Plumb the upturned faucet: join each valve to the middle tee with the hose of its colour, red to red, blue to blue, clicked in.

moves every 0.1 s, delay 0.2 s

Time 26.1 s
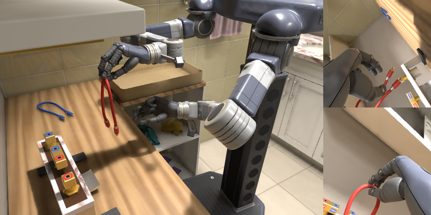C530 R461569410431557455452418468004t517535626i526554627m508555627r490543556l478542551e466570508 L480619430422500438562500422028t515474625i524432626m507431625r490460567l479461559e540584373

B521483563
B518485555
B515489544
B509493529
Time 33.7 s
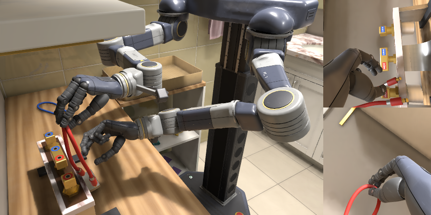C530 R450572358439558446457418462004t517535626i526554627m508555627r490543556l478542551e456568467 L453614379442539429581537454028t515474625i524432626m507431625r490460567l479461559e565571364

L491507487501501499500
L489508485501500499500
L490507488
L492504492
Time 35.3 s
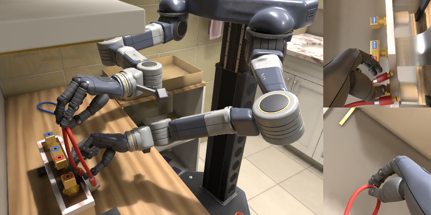C530 R450572358439558446457418462004t517535626i526554627m508555627r490543556l478542551e456568467 L447619371442542430582535454028t515474625i524432626m507431625r490460567l479461559e563574365

Lt500494500i500506500m500505500
hold
Li500506500m500505500
Lt500495500i500506500m500505500
Lt500495500i500506500m500505500
Lt500495500i500506500m500505500
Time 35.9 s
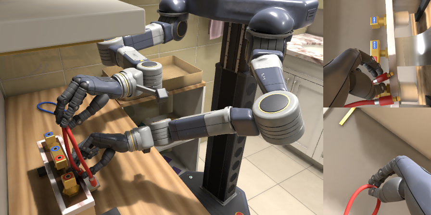C530 R450572358439558446457418462004t517535626i526554627m508555627r490543556l478542551e456568467 L447619371442542430582535454017t515469625i524437626m507436625r490460567l479461559e563574365

Lt500500499i500501500m500506500
Lt501482494i498510496m499508496r500500498
Lt504464483i496518492m498515491r500500497l500500498
Lt507451470i495526487m498521486l501500497
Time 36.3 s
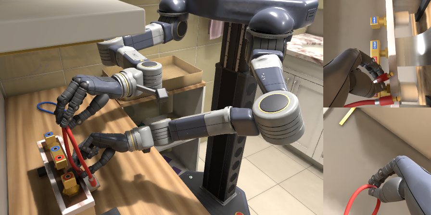C530 R450572358439558446457418462004t517535626i526554627m508555627r490543556l478542551e456568467 L447619371442542430582535454012t515468625i524441627m507440626r490460567l479461559e563574365

R500496502 L500496502498501500500m499522486r500500497
R499491503500501500500 L499491502496501500500i496526487m499522487r500500497l501499498
R498483504500502500500 L498484503492502500500r500500497l501500498e495488499
R498475505500504500500 L498476504487503500500t508453471i495527487m499523487r500500497l500500498e495480498
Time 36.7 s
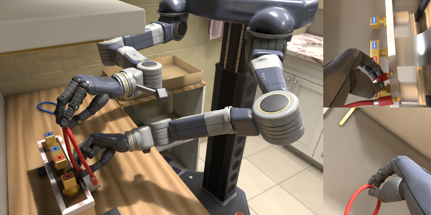C530 R450572358439558446457418462004t517535626i526554627m508555627r490543556l478542551e456568467 L447619371442541430581535453008t514465624i523442626m505442625r490460563l479461557e563573365

R497470506500505500500 L497471505484504500500e493477499
R495469507499505500500 L496470505484504500500t508452470r500499497l500500498e492475500
R492475507499504500500 L493475505484504500500
R487485507500503500500 L488484507485504500500m498524486r500499498l500499498
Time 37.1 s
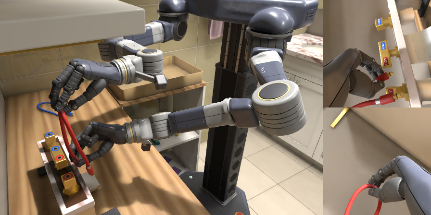C530 R449562360436558449455418464004t517535626i526554627m508555627r490543556l478542551e457563466 L445609372439529426579526445008t515465624i524442626m507442625r490460560l479460554e561565364

R482493508500503500500 L483493507487504500500
R479499509500503500500 L480499508487503500500i493528486r500499498
R481501509500503500500e493498507 L482502507489503500500
R485501507500503500500 L486501506491502500500l500499499
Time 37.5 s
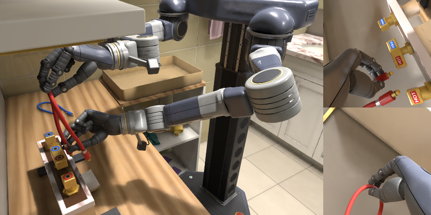C530 R443554363433557452453418467004t517535626i526554627m508555627r490543556l478542551e456560467 L440601374435513425576513436008t515465624i525442626m506442625r490459558l478459552e556560365

R491500505 L491500504494501500500r499499499
L497499503
hold
hold
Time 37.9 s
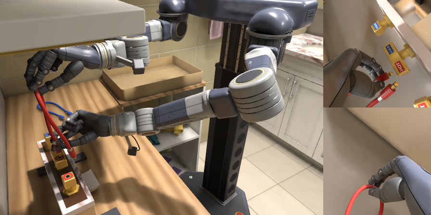C530 R436555365432558455452418468004t517535626i526554627m508555627r490543556l478542551e453560469 L433602376432503426574503433008t515465624i525442626m506442625r490458556l478459551e549561368

hold
hold
hold
hold
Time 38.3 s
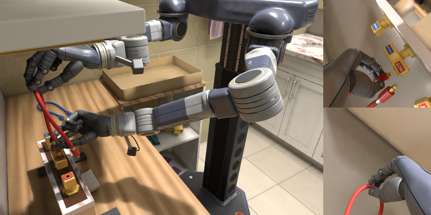C530 R436555365432558455452418468004t517535626i526554627m508555627r490543556l478542551e453560469 L433602376432503426574503432008t515465624i525442626m506442625r490458556l478458551e549561368

hold
R499501501 L499501501
R498503501 L498504501
R498504502 L499505502e496504502
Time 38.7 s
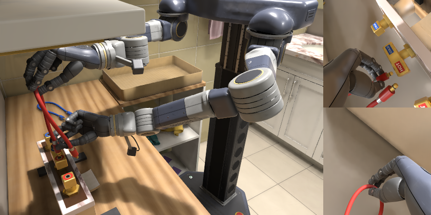C530 R436555365432558455452418468004t517535626i526554627m508555627r490543556l478542551e453560469 L433602376432503426574503432008t515465624i525442626m506442625r490458556l478458551e549561368

R500504502 L500506502500500501500e496505502
R502506501 L502507501500500504500
R503507501 L503508501500500507500
L502507501500500506500
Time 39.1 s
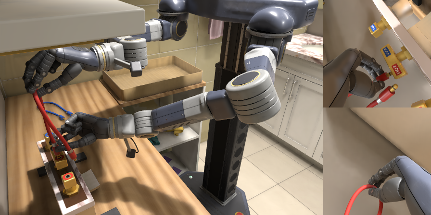C530 R435557366432558455452418468004t517535626i526554627m508555627r490543556l478542551e453560470 L432604377432502426574504432008t515465624i525442626m506442625r490458556l478458551e548563368

R501501501
hold
L501502501
hold
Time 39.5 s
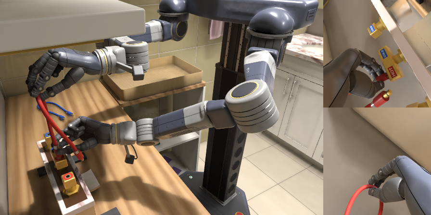C530 R436559365432558455452418468004t517535626i526554627m508555627r490543556l478542551e453562470 L433606376432497426573509432008t514465624i525442626m506442626r490458556l478458551e549569369

L501504501
R500501500 L502508500501500501500
R500502500 L503512499503500502500
R500503501 L503516498503500502500
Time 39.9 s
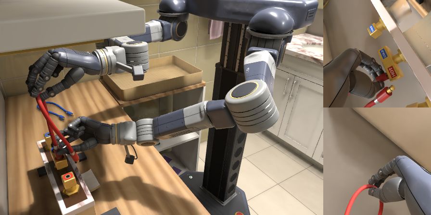C530 R436559366432558455452418468004t517535626i526554627m508555627r490543556l478542551e453562470 L433606376432497426573509432008t514465624i525442626m506442626r490458556l478458551e549569369

R500503500 L503519498503500501500
R499504499 L504522498504500500500
R500503499 L504520498503500500500
L504519498m499527484r500499500
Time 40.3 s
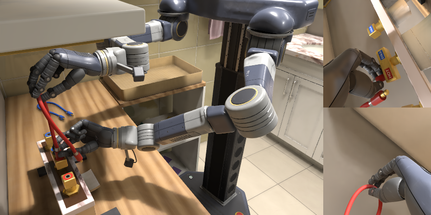C530 R436560366432557455452418468004t517535626i526554627m508555627r490543556l478542551e453562470 L434608376432495426572515433008t512464624i525442626m506441626r490458556l478458551e549574369

L503515499502500496500
L502509499501500494500
L502503500499500494500
L501498501498500495500
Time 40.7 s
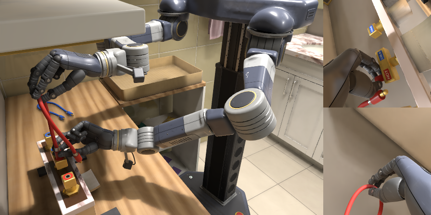C530 R436560366431557455452418468004t517535626i526554627m508555627r490543556l478542551e453563470 L434609376432494426572519433007t511463623i525442626m505440626r490457556l478458551e549575370

L500497501
L501498501499499498500
L501499501
hold
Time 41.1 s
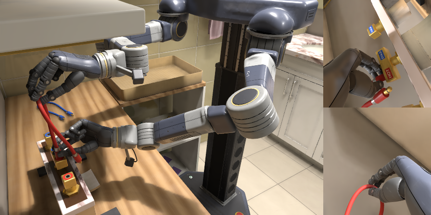C530 R436561365432558455452418468004t517535626i526554627m508555627r490543556l478542551e453563469 L433608376432497427572514432007t513464624i525442626m506441626r490457556l478458551e550572369

hold
hold
hold
hold
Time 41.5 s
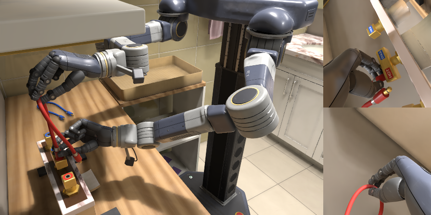C530 R436560365432558455452418468004t517535626i526554627m508555627r490543556l478542551e453563470 L433608376433497426573513433008t513464624i525442626m506441626r490457556l478458551e550572369

hold
L501500501t509453472i493527487
Lt507460478i494523489m498520488r500500501l500500501
Lt503484494i497507496m499506495r500500504
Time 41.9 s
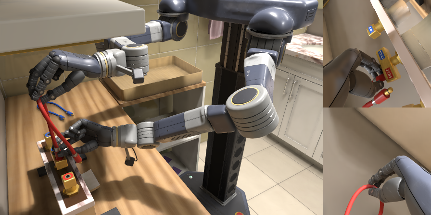C530 R436560365432558455452418468004t517535626i526554627m508555627r490543556l478542551e453563470 L433608376433497426573513433008t513464624i525442626m506441626r490457556l478458551e550572369

Lt502506500i500493499m499494499r500501506l501503505
Lt501511500i500491499m499491499r500502508l501502505
L500500502t501513500i500491499m499491500
Li499494500m500494500r500502503l500500502
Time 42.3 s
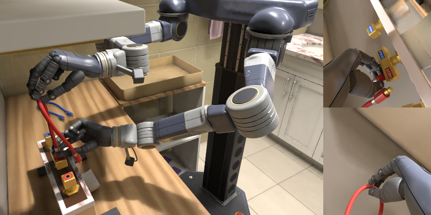C530 R436560365432558455452418468004t517535626i526554627m508555627r490543556l478542551e453563470 L434608376433497426573513433011t514465624i524439626m507439625r490458559l478459553e550572369

Lt500503500i499498500m500499500r500500502l500500502
Lt500499500m500501500r500500501
Li500501500r500500501l501500502
hold
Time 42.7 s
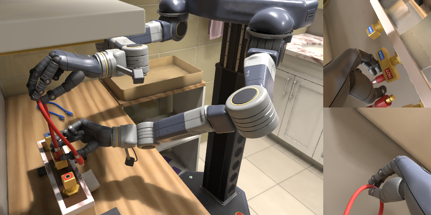C530 R436560365432558455452418468004t517535626i526554627m508555627r490543556l478542551e453563470 L433608376433497426573512433031t515476624i524431625m506431625r490460566l478461558e550572369

hold
L506499507e501496499
L513500514
L521501523
L527500527501500499500e511502496
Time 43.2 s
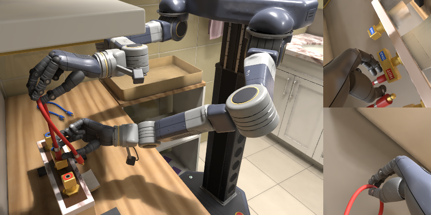C530 R436560365432558455452418468004t517535626i526554627m508555627r490543556l478542551e453563470 L435608378432497426573512433028t515475624i524431625m506431625r490460566l479461559e550572369

L528496517505499497500e514494494
L527494503509499494500
L522493493511498492500
L517493488511498492500
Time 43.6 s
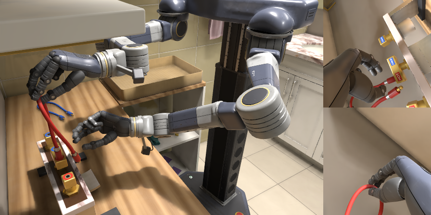C530 R436560366432558455452418468004t517535626i526554627m508555627r490543556l478542551e453563470 L446608386433503426574513434028t515475624i524431625m506431625r490460566l479461559e555571367

L512495489508499494500
L508496493505499496500
L504498498
hold
